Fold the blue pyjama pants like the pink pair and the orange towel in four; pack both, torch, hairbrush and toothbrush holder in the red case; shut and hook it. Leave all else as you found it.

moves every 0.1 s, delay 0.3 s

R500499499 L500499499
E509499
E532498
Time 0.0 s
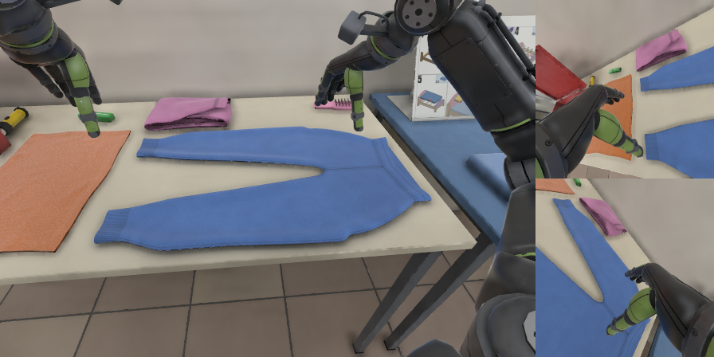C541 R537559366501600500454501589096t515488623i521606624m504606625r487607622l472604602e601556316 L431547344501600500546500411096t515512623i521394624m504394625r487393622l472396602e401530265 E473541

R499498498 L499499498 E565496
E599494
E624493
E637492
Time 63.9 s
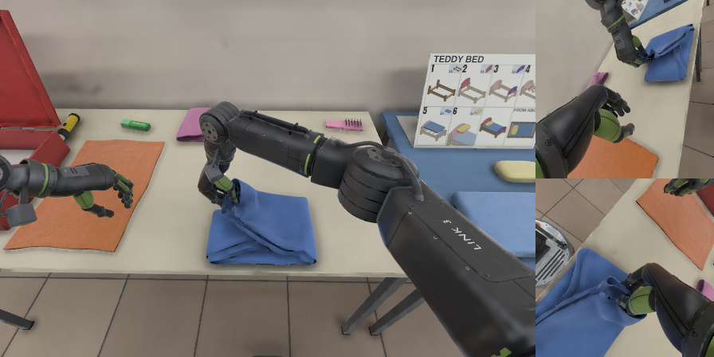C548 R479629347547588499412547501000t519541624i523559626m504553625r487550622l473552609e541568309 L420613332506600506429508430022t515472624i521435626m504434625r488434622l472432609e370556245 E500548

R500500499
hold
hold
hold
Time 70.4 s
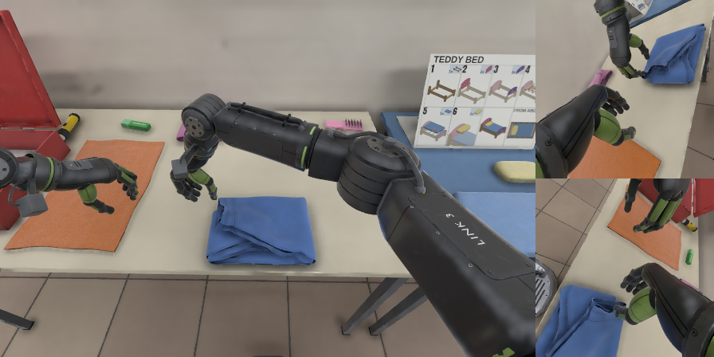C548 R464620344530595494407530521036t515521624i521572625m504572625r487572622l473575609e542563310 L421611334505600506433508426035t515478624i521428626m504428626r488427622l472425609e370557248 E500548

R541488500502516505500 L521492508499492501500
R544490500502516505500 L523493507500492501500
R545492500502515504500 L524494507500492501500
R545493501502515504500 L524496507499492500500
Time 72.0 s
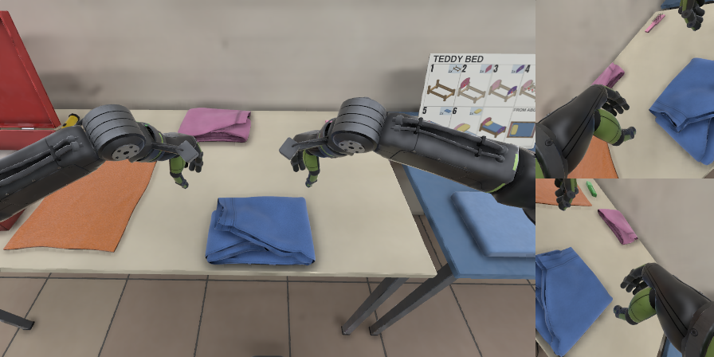C548 R524605348501600498465502594036t515521624i521572625m504572625r487572622l473575609e603564296 L459605349500600501472501404036t515479624i521428626m504428626r488427622l472425609e389570283 E500548

R508500501 L506499500
hold
L500499499
hold
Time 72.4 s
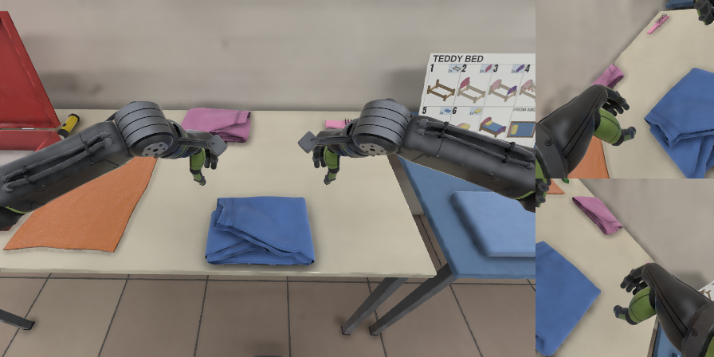C548 R534605350500600500480500598036t515521624i521572625m504572625r487572622l473575609e608563292 L467605351500600501478501403036t515479624i521428626m504428626r488427622l472425609e395571289 E500548

hold
hold
R499499499
hold
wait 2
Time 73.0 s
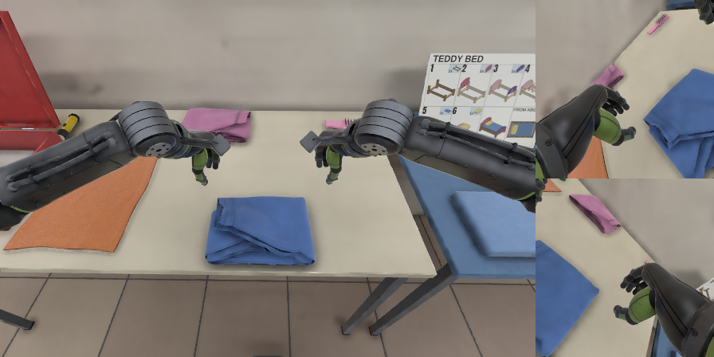C548 R535605350500600500481500598036t515521624i521572625m504572625r487572622l473575609e609563292 L467605351500600501478501402036t515479624i521428626m504428626r488427622l472425609e396572290 E500548

B500502500
B502506500
B503513500
B505521500
L497500499 B507529500
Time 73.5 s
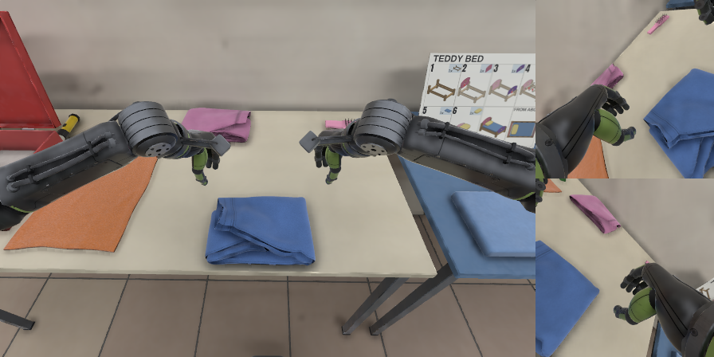C548 R535605350500600500481500598036t515521624i521572625m504572625r487572622l473575609e608563292 L467605351500600501478501402036t515479624i521428626m504428626r488427622l472425609e395572290 E500548

B509535500
B510541500
B511547500
L500499499 B512551500
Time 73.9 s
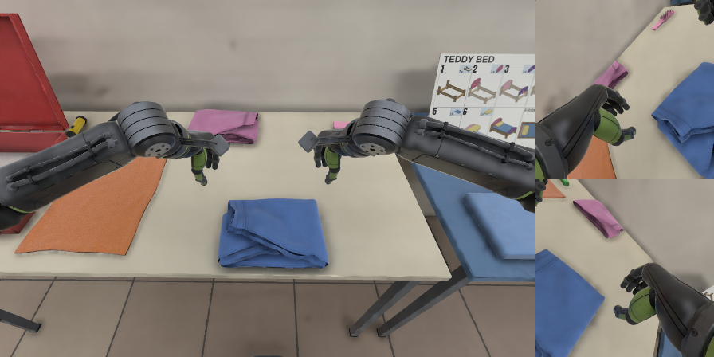C548 R534605351500600500481500598036t515521624i521572625m504572625r487572622l473575609e607563292 L467605351500600501478501402036t515479624i521428626m504428626r488427622l472425609e394572290 E500548

B513555500
B514559500
B515563500
B516565500
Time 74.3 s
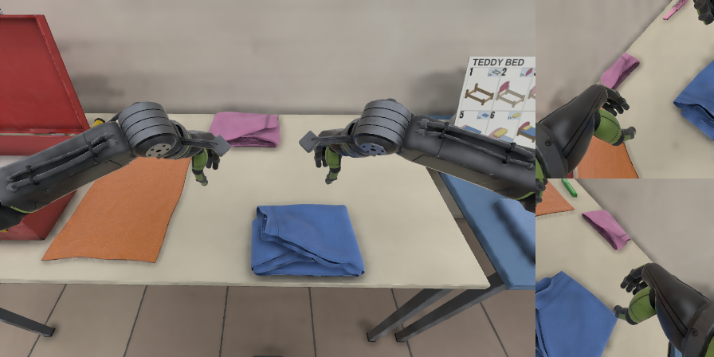C548 R534605350500600500481500598036t515521624i521572625m504572625r487572622l473575609e611563291 L467605351500600501478501402036t515479624i521428626m504428626r488427622l472425609e398572289 E500548

B516566500
B516567500
B516567500
B516566500
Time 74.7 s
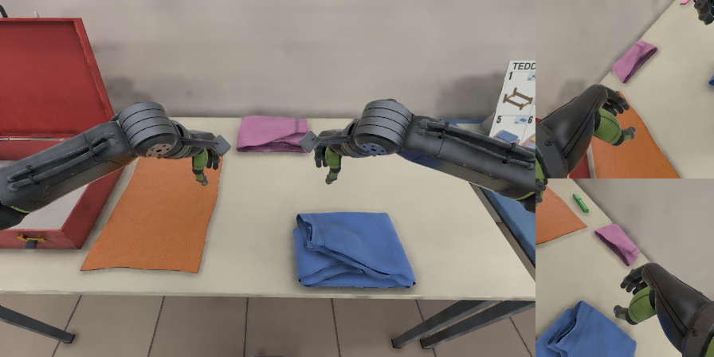C548 R535605350500600500481500598036t515521624i521572625m504572625r487572622l473575609e612563291 L467605351500600501478501402036t515479624i521428626m504428626r488427622l472425609e399572289 E500548

B515564500
B514561500
B514558500
B513554500
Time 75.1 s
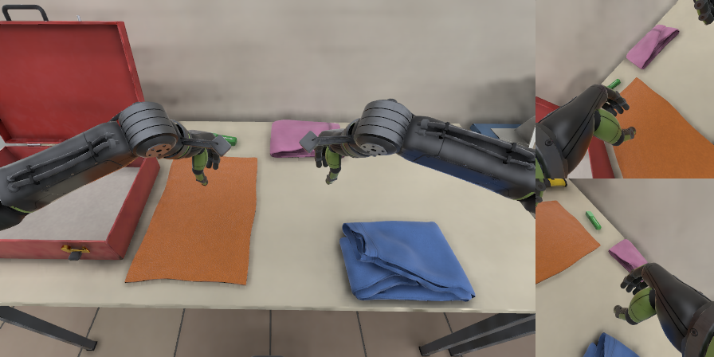C548 R535605350500600500481500598036t515521624i521572625m504572625r487572622l473575609e609563292 L468605351500600501478501402036t515479624i521428626m504428626r488427622l472425609e396572290 E500548

B512549500
R501499499 B511543500
B509538500
B507532500
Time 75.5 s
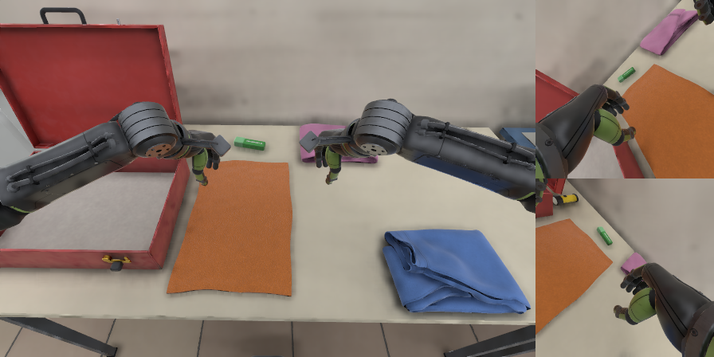C548 R535605350500600500481500598036t515521624i521572625m504572625r487572622l473575609e612563291 L468605351500600501478501402036t515479624i521428626m504428626r488427622l472425609e399572289 E500548

B506525500
B505518500
B503511500
hold
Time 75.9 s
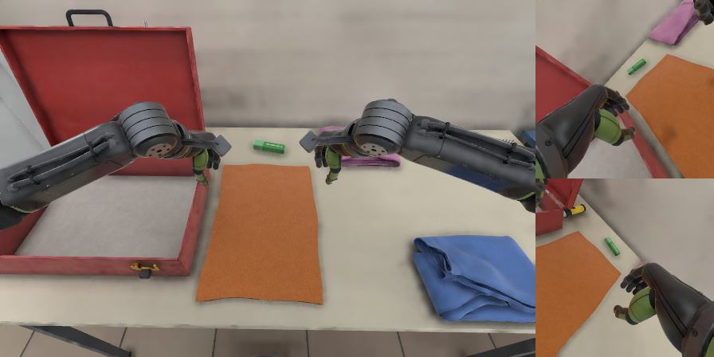C548 R535605350500600500481500598036t515521624i521572625m504572625r487572622l473575609e611563291 L468605351500600501478501402036t515479624i521428626m504428626r488427622l472425609e398572289 E500548

hold
R502499500t500501500m500499500r500498500 L502499500t500499500i500503500m500502500r500501500 B500500500
R499500506t500504500i500498500r500496500l500496500 L503500506t500496499i500504499r500504500l500504500
R496502515t501516497i500492499m500495499r500497500 L505502515t501487498i500508498m500504499
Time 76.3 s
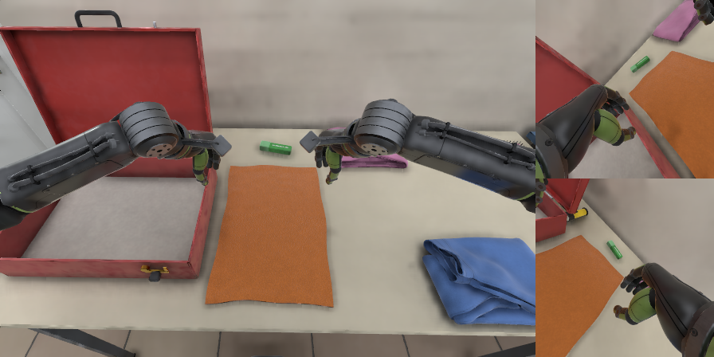C548 R535605350500600500481500598036t515521624i521572625m504572625r487572622l473575609e609563291 L468605351500600501478501402036t515479624i521428626m504428626r488427622l472425609e397572290 E500548

R495506524t500505500i500498500m500498500 L509505525499499500500t500496499i500504499m500501499
R496509529499501500500t501516496i500492498m500494499 L513508531t501490498i500506499m500503499
R497511531t500501500i500499500m500499500 L514509533500499500500t500501500i500499500m500501500
R498513530500501500500t499493502i500501501 L513511531t500494499i500502500m500503500
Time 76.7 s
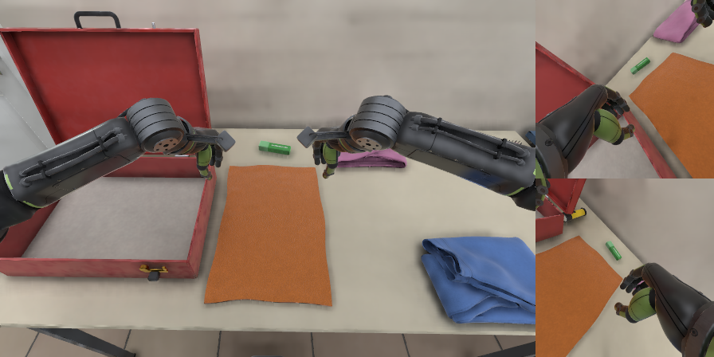C548 R534606355500600500481500598023t515530623i521568625m504569625r487569622l473571609e607564293 L469606356500600500478500402023t516471623i521434625m504431625r488431622l472429609e398572292 E500548

R497514528t499489503m500502501 L512513529500499500500t499507502i500495501m500499501
R497515526501501500500 L510514528
R497516526 L508515528500499500500
R497517525500501500500e479505510 L507517527500498500500
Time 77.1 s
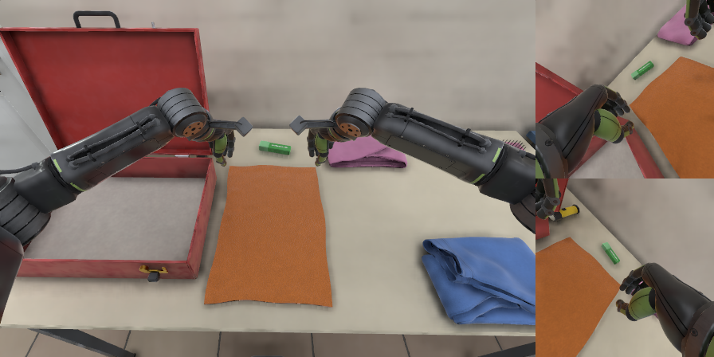C548 R532611367500600498482502598019t515533623i521566625m504567625r487569622l473571609e599566298 L474610368500600499479499402019t516468623i521436624m504433625r488431622l472429609e408574298 E500548

R498519524499501500500e478504510 L506518526
R498520525499501500500e475505510 L504520525500499501500
R498523524499501500500 L503523525499499501500
R498526522499501500500 L503526524
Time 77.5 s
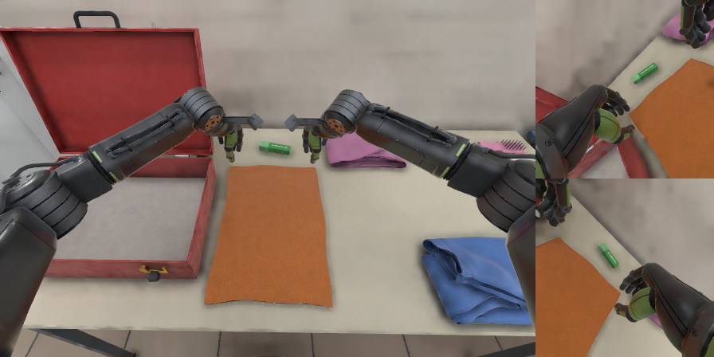C548 R531619378500600498483502599027t515526625i521568626m504568626r487569622l473571609e591569302 L478617380500600497481498402028t515474624i521432625m504431625r488431622l472429609e419575303 E500548

R499529518 L503528519500499500500
R499529513500501500500 L502529514499499500500
R499527507 L501528508
R500524503 L500525503
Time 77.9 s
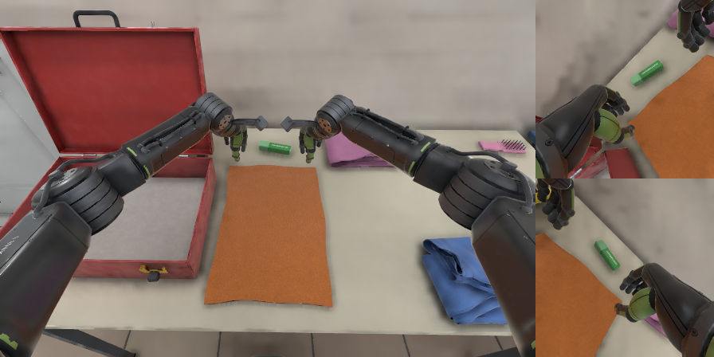C548 R530631390500600495484505599027t515526625i521568626m504568626r487569622l473571609e580571305 L480629393499600496482495402028t515475624i521432625m504431625r488431622l472429609e432576306 E500548

R500519501 L499519500
R500513499 L500513499
R500506498 L500506499
L500501498
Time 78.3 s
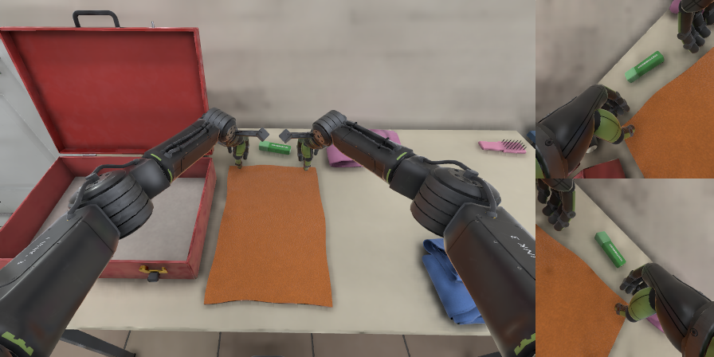C548 R530641393500600495485505599027t515526625i521568626m504568626r487569622l473571609e571576306 L480640396499600494483494402028t515475624i521432625m504431625r488431622l472429609e443579307 E500548

hold
hold
hold
hold
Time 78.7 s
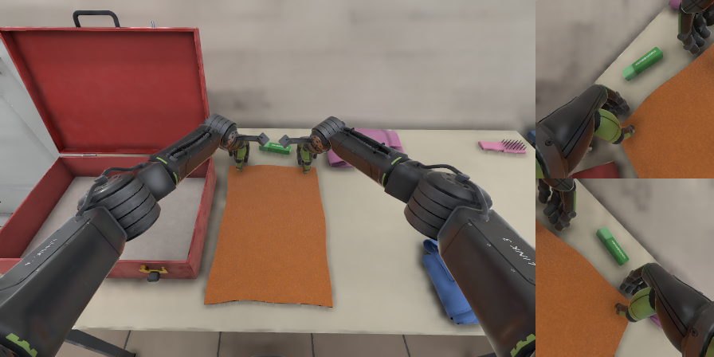C548 R530645394500600495485505599027t515526625i521568626m504568626r487569622l473571609e569578306 L480644397499600495483495402028t515475624i521432625m504431625r488431622l472429609e445580306 E500548

L499498498
L499497498
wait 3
L500499498
R500500498 L500500498
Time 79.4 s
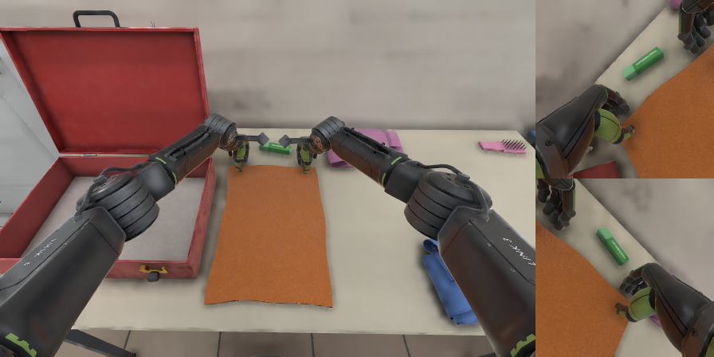C548 R530645394500600495485505599027t515526625i521568626m504568626r487569622l473571609e569578306 L480644397499600495483495402028t515475624i521432625m504431625r488431622l472429609e445580306 E500548

R500501498 L500501497
R500502498 L500502497
R499502498 L499502498
R499502498 L499502498
R500502498 L500502498
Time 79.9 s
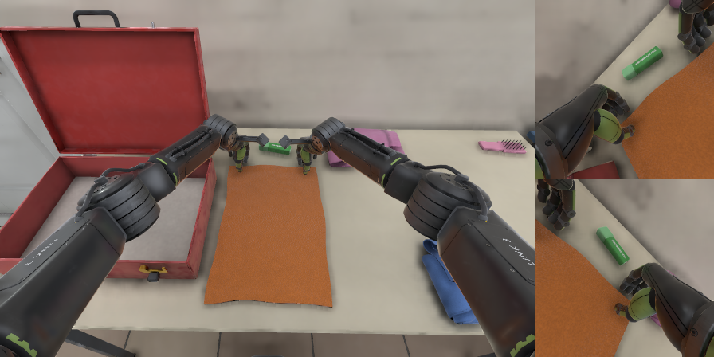C548 R530646394500600495485505599027t515526625i521568626m504568626r487569622l473571609e569579306 L480645396499600495483495402028t515475624i521432625m504431625r488431622l472429609e445580306 E500548

R500502498 L500502497
R500503498 L500501497
Rt501499500 L500502498
hold
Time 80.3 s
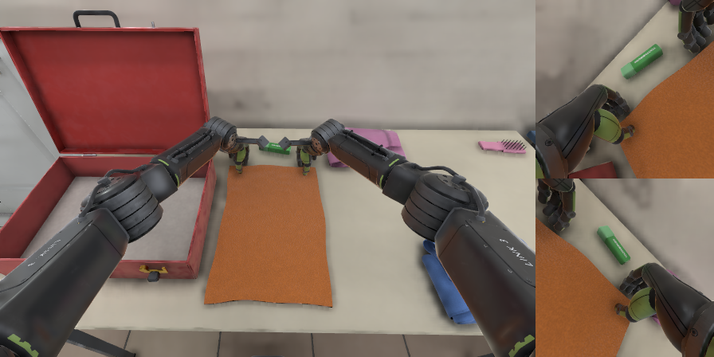C548 R530647394500600495485505599027t515526625i521568626m504568626r487569622l473571609e568579306 L480646396499600495483495402028t515475624i521432625m504431625r488431622l472429609e446580306 E500548

hold
Ri500501500 L499502498
hold
Rt501500500
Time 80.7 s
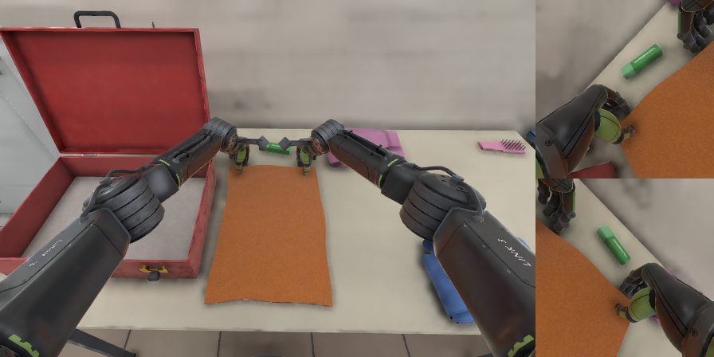C548 R530647394500600495485505599028t515525624i521568625m504568625r487569622l473571609e568579306 L480646397499600495483495402028t515475624i521432625m504432625r488431622l472429609e447581307 E500548

Rt501505500i500495500m500495500r500495500l500495500 L499502497t500495500i500504500m500505500r500505500l500505500
R500503496 L499502496
Rt500505500i500495500m500495500r500494500l500495500 Lt500495500i500504500m500505500r500505500l500506500
R501503496t501505500i500495500m500495500r500494500l500494500 L499502496t500495500i500504500m500505500r500505500l501506500
R501503496t501505500i500495500m500495500r500494500l500494500 L499502495t501495500i500504500m500505500r500505500l501506500
R501503496t501505500i500495500m500495500r500494500l500494500 Lt501495500i500504500m500505500r500505500l500506500
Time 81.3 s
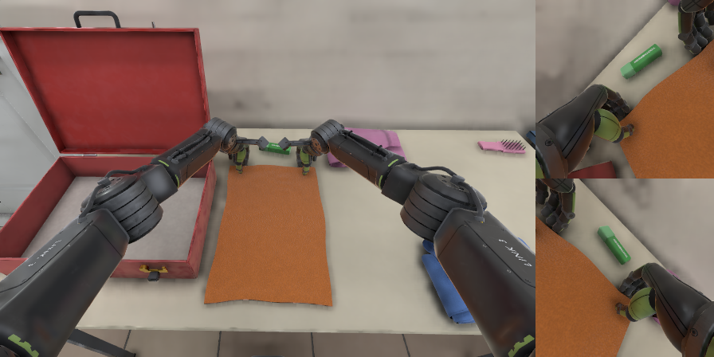C548 R530647394500600495485505599021t514528624i521564625m504564625r487565622l472567609e568579306 L480646397499600495483495402021t514472624i521435625m504436625r488435622l472433610e446581307 E500548

R500503496t501506500i500494500m500494500r500494500l500494500 L499503496t501494500i500504500m500505500r500505500l500506500
R500503496t501506500i500494500m500494500r500494500l500494500 L500503496t501494500i500505500m500505500r500505500l500506500
R500503496t501507500i500494500m500494500r500494500l500494500 L499503496t501493500i500505500m500506500r500505500l500506500
R500504496t501507499i500494499m500494499r500494500l500494500 L499503496t501493499i500506500m500506499r500505500l500506500
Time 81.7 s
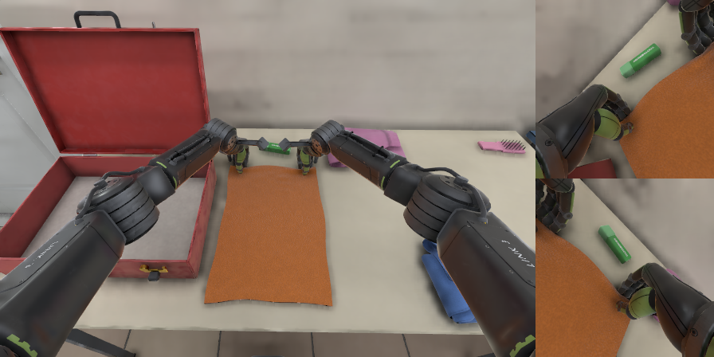C548 R530647393500600495485505599013t514531625i521559626m504559626r487558622l472560610e569580306 L480646396499600495483495402013t514468625i521439625m504441625r488441622l473440610e445581306 E500548

R501504496t501502499i500493498m500493499r500494500l500494500 L499504495t501498499i500506500m500507499r500505500l500505499
R501504495t501504499i500495499m500497499 L499504495i500507499m500507499r500505500
Rt503520493i499490496m501494497 Li500507498m500506499r500505500
Rt505536483i498482491m501491494 Li500507498
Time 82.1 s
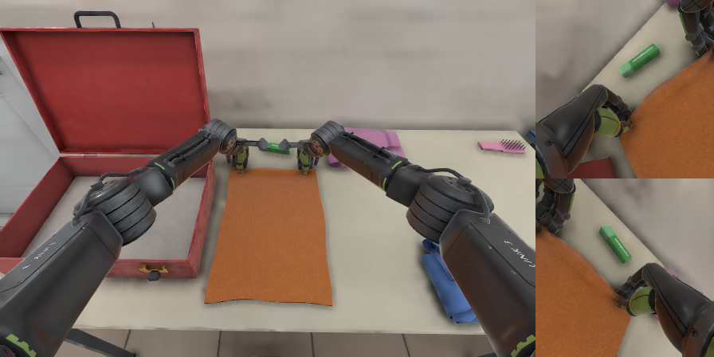C548 R530647392500600495485505599003t514535625i521553626m504553626r487550622l472552610e570580306 L480646395499600495483495402003t515464625i521444626m504446626r488448622l472449610e443582306 E500548

Rt508546474i497476487m501487492 Lt501490497i499505498m500503498
Lt503473489i498513494m501507495
Lt505460479i497521489m501511493
R501503498 Lt506458476i498524488m501512493
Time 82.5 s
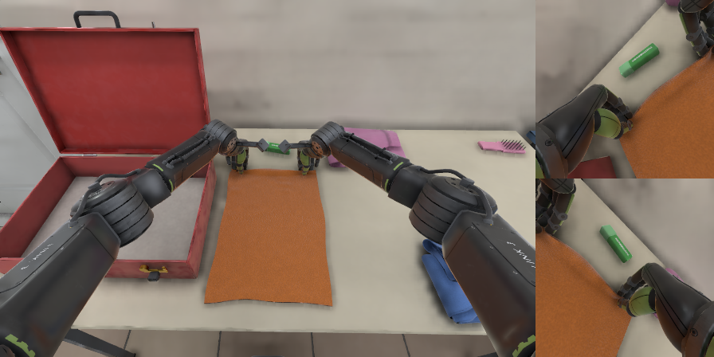C548 R530647392500600495485505599000t514537625i521552626m504553626r487547622l472549610e571580305 L480646394499600495483495402000t515465625i522449626m504451626r487453622l472451609e442582306 E500548

hold
hold
Lt506460476i497525487m500513493
R501502497 L498501497
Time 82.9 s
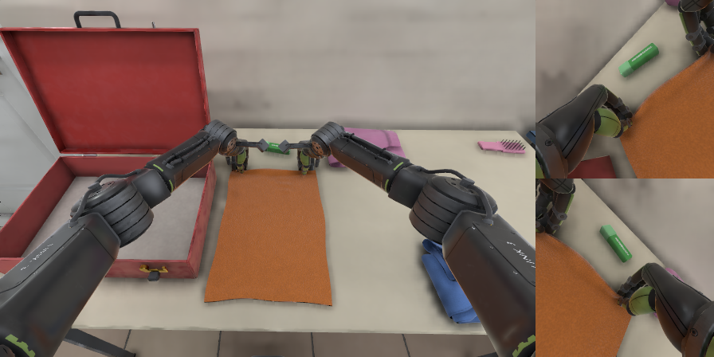C548 R530647392500600495485505599000t514539624i522553626m503553626r487547622l472549610e572580305 L480646394499600495483495402000t516461624i521448626m506451625r488453622l472451609e442583306 E500548

R501499496500501499500 L499498496t506470480i497525487
R500495494 L499494494501500500500m501509495
R500491493 L499489492
R501487492501500500500 L498486491502500500500
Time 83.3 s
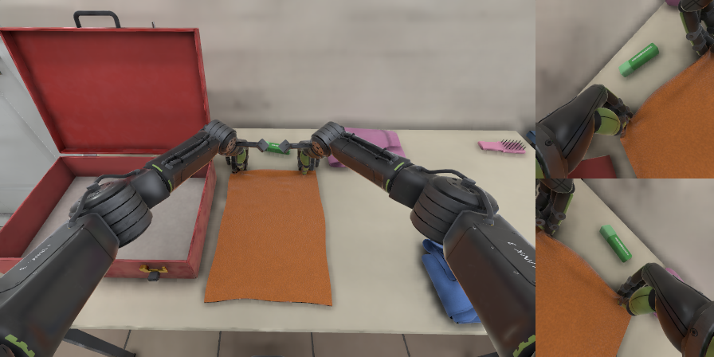C548 R530647391500600495485505599000t514539624i522553626m503553626r487547622l472549610e572580305 L480646394499600495483495402000t515451620i522449626m504456623r488453622l472451609e442583305 E500548

R500486490502500500500 L499486490502500500500
R500487490502500500500 L500487489502500500500
R500488490502500500500 L500488489502500499500
R500489490502500500500 L499490489502499499500
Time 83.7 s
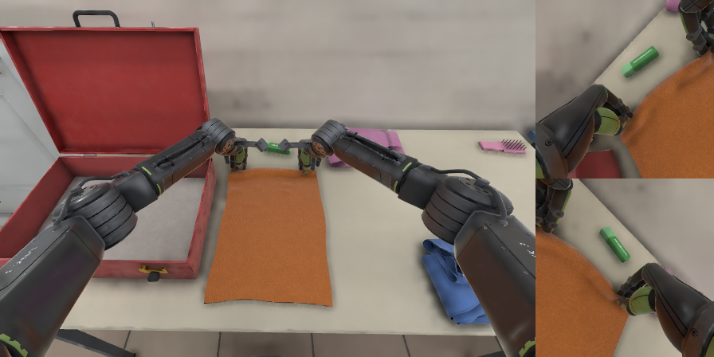C548 R530644389501600496486504599000t514539624i522553626m503553626r487547622l472549610e576579304 L480643391499600497483497402000t515450620i522448626m504456624r488453622l472451609e435583304 E500548

R500490489502500500500 L499491490502500500500t505472482i496524487m501506495r500498500
R499492491 L500492491501500500500i496524488m501504496r500496500l500496500
R500494493501500501500 L500494493501500500500
R500496496 L501496495t505477487i497521490m501504497
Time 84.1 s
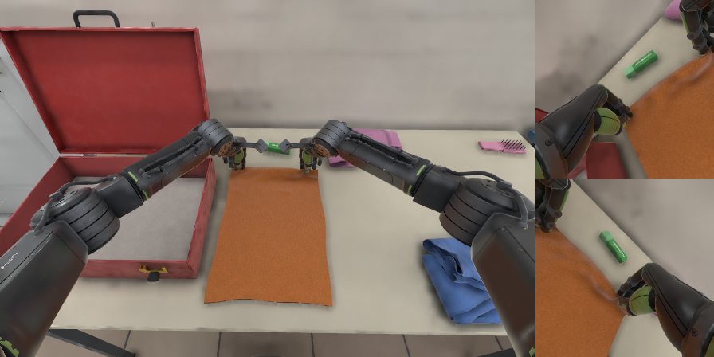C548 R530639385501600499486501599000t514539624i522553626m503553626r487547622l472549610e582578302 L480638387500600500484500401000t515450620i522448626m504456624r488453622l472451609e428584302 E500548

R501498498500500500500 Lt502485491i497517492m498502498
R499499498 Lt500493495i498513495m498500499
Lt500501498i501509497m498498501
Lt500509501i503504499m499495503
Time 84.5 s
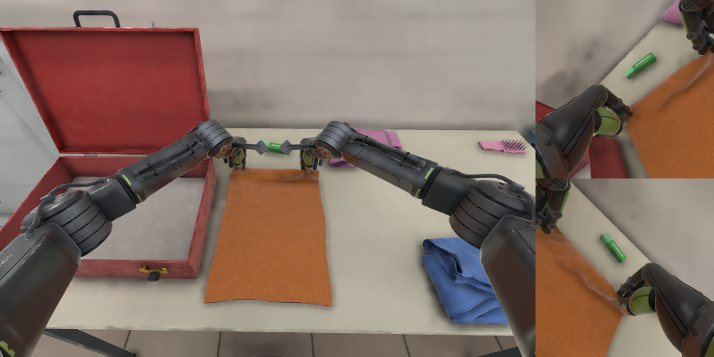C548 R530637383500600501486499599000t514539624i522553626m503553626r487547622l472549610e586578301 L480636385500600502483502401000t516450620i523447627m506454624r488450622l472447609e426584301 E500548

R500499499 L500498499
Lt499507502i500502500
L500498500
Lt500495498i500505498m500502499
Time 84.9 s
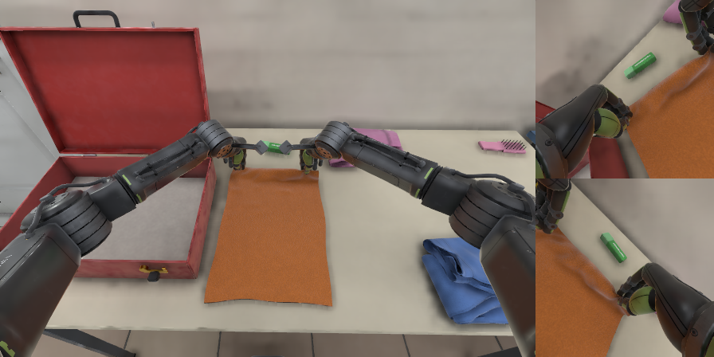C548 R530637382500600501486499599000t514539624i522553626m503553626r487547622l472549610e585578301 L480636385500600502483501401000t515455620i522447626m503453624r488449622l472447609e425584301 E500548

Lt503478490i498513494m501506496
Lt506465480i498519490m502510494
Lt505472485i498513493m501507496
L500499499t504479489i499508497m501506497
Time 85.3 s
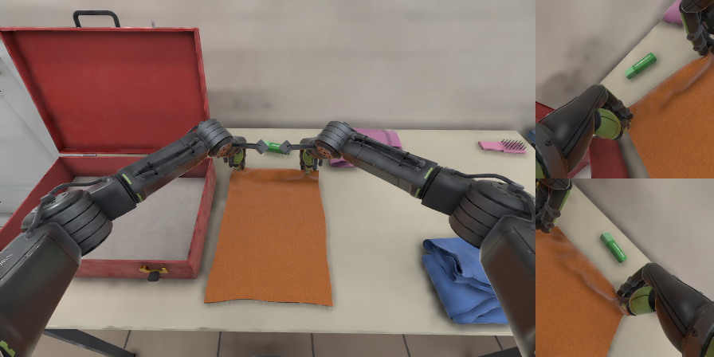C548 R530637383500600501486499599000t514539624i522553626m503553626r487547622l472549610e585578301 L480636385500600502483501401000t513458621i522452625m503451625r488449622l472447609e426584301 E500548

L501500501t504492494i503502499m501500498r500494500l499494501
L501500503t503515501i504486503m500487501r499487501l498487502
L501500505499500500500t500531503i502470504m500476502r498479500l500479501
L502501506t500531503i502470503m500482501r501486499
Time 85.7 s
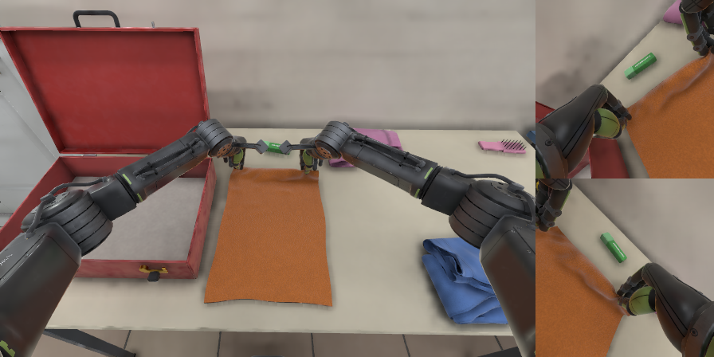C548 R530637383500600501486499599000t514539624i522553626m503553626r487547622l472549610e585578301 L480636385500600502483501401000t512452619i521452625m502450625r488449622l472447609e426584301 E500548

L503502506499500500500t500519502i501480500m501487500r501490499l501491499
L502503506t501507501i499492498m501494499r501493500l501495499
L501504505499500500500t501501501i498498498
L500504504499500500500t501499501m501499500
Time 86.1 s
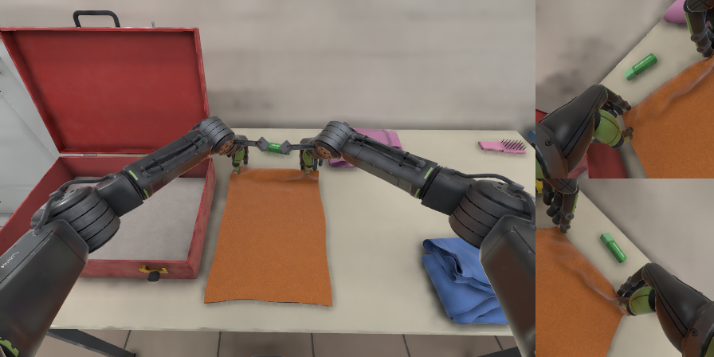C548 R530637383500600501486499599000t514539624i522553626m503553626r487547622l472549610e585578301 L481637387500600500483500401033t512478622i524430629m502430626r486431622l471427610e429584303 E500548

L501504503
L500505502
L500506501t501499501i500501500
L500506501i499501500
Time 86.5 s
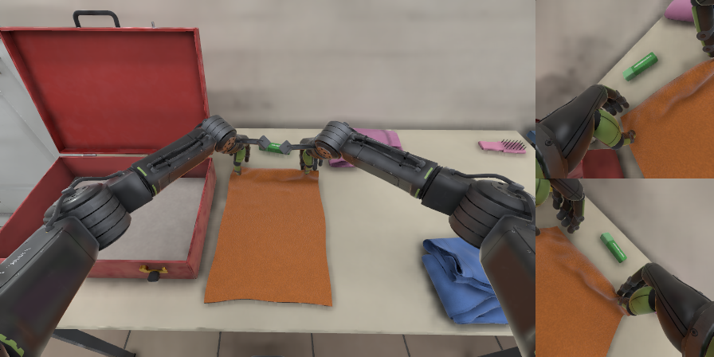C548 R530637383500600501486499599000t514539624i522553626m503553626r487547622l472549610e585578301 L481639390500600498483498401045t513484623i522423627m503424626r487424622l472423609e433583304 E500548

L501506501i499501499
L500506500t501499501i499501499
L500504499t501499500
L500502499
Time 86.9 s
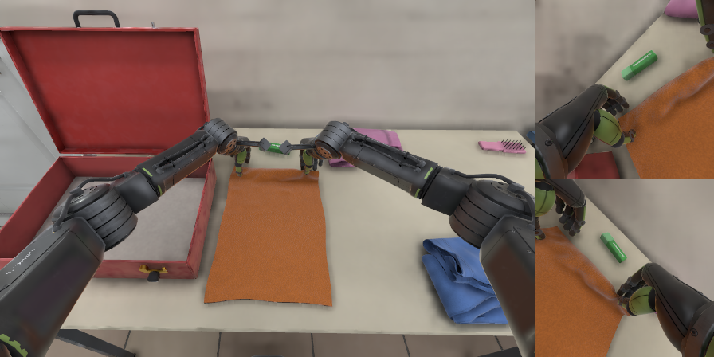C548 R530637383500600501486499599000t514539624i522553626m503553626r487547622l472549610e585578301 L481642391500600499483499401043t514483624i521424627m504424626r487424622l472422609e435584304 E500548

L500500499
hold
hold
hold
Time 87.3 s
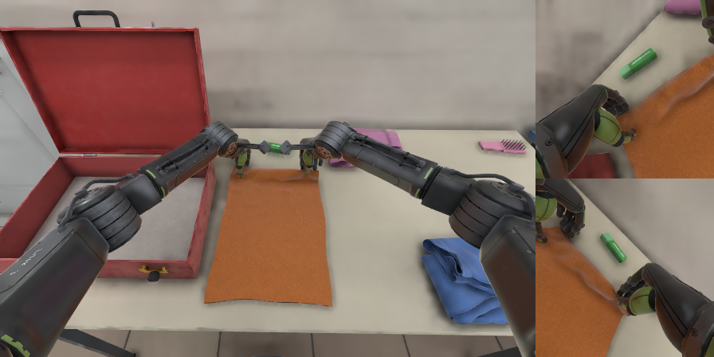C548 R530637383500600501486499599000t514539624i522553626m503553626r487547622l472549610e585578301 L482644392500600499483499401042t515482624i521425626m504424626r487424622l472422609e437584304 E500548

L499499498
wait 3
L500500499
L500501499
L500502498
L499502498
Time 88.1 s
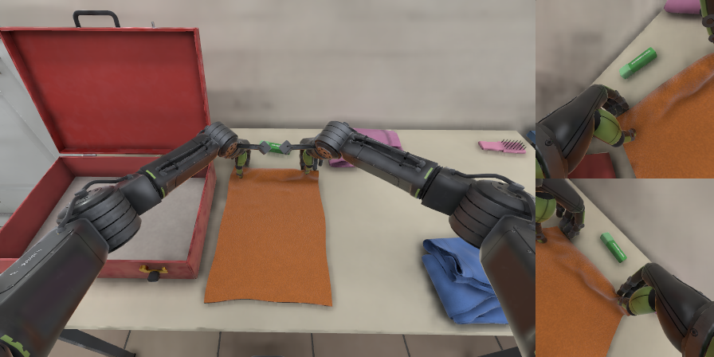C548 R530637383500600501486499599000t514539624i522553626m503553626r487547622l472549610e585578301 L481644392500600499483499401042t515482624i521425626m504424626r487424622l472422609e437585304 E500548

L499503499
L499503499
L500502498
L500503498
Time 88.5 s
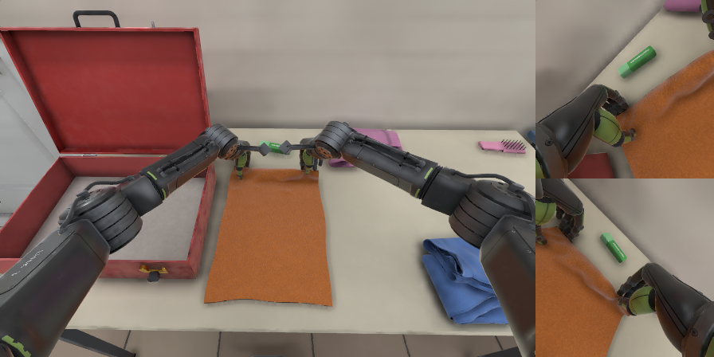C548 R530637383500600501486499599000t514539624i522553626m503553626r487547622l472549610e585578301 L481646392500600499483499401042t515482624i521425626m504424626r487424622l472422609e437585304 E500548

hold
L499503498
Lt501499501
hold
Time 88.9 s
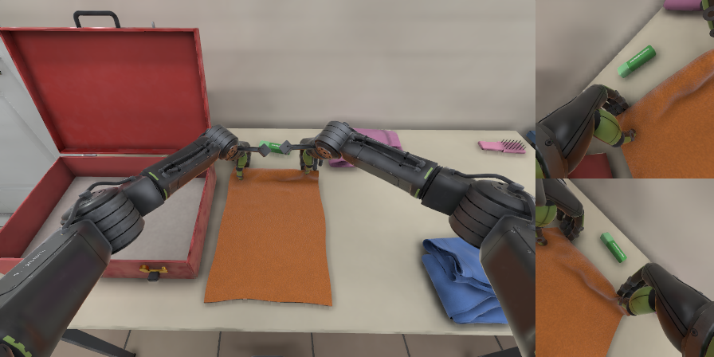C548 R530637383500600501486499599000t514539624i522553626m503553626r487547622l472549610e585578301 L482646392500600499483499401042t515482624i521425626m504425626r487424622l472422609e438585304 E500548

Lm500500499
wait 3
Lt501496500i500503500m500501501r500503500l500502500
Lt501494500i500506500m500504501r500505500l500505500
L499504497r500505500
Lt501494500i500506500m500506500r500505500l500505500
L499503497t501493500i500506500m500506500r500505500l500505500
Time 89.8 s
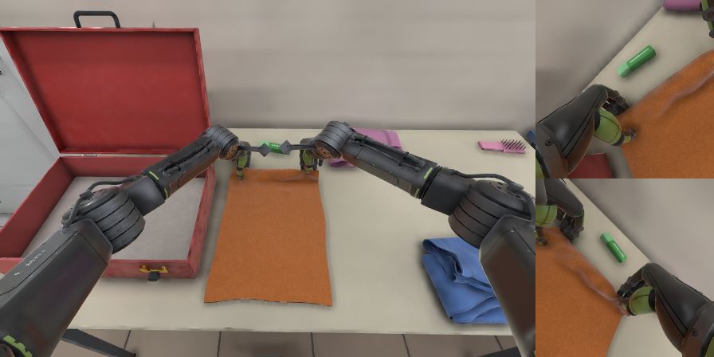C548 R530637383500600501486499599000t514539624i522553626m503553626r487547622l472549610e585578302 L482646392500600498483498401041t514482625i521426626m504425625r487425622l472423609e438585304 E500548

L499503497i500506500m500506500r500505500l500505500
Lt501493500i500506500m500506500r500505500l500505500
L498504497t501492500i500506500m500506500r500505500l500505500
Li500506500m500506500r500505500l500505500
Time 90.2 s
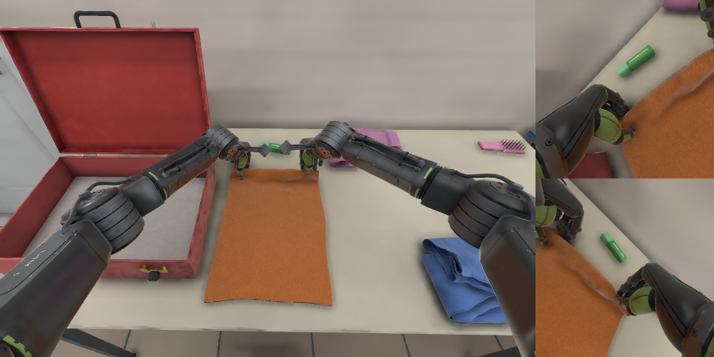C548 R530637383500600501486499599000t514539624i522553626m503553626r487547622l472549610e585578302 L482646392500600498483498401031t514478625i521433626m504431626r487431622l472429609e438585304 E500548

L498504497t501497499i500506500m500506500r500506500l500506500
L499504497i500506500m500506500r500506500l500506500
L499504497i500507499m500506499r500506500l500506500
L499503496i500507499m500506499r500506500l500506500
